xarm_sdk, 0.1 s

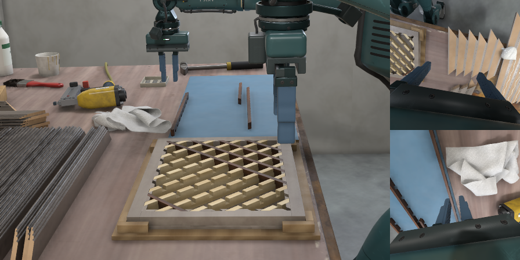R 580 -471 120, 0 0 -100, 100 -2 0, 20. L 328 420 266, 0 -1 -100, 1 100 -1, 110. Base. Camera 378 1240 516, 8 -95 -30, -100 -7 -4
right.set_servo_cartesian([579.6, -471.4, 120.2, 179.8, 0.2, 88.9])
right.set_gripper_position(155)
left.set_servo_cartesian([328.0, 419.6, 266.1, -179.6, 0.2, 179.5])
left.set_gripper_position(850)
base.move(0.0, 0.0, 0.0)

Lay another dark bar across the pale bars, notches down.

right.set_servo_cartesian([578.8, -472.0, 115.2, 179.8, 0.2, 88.9])
base.move(0.0, 0.1, 0.0)
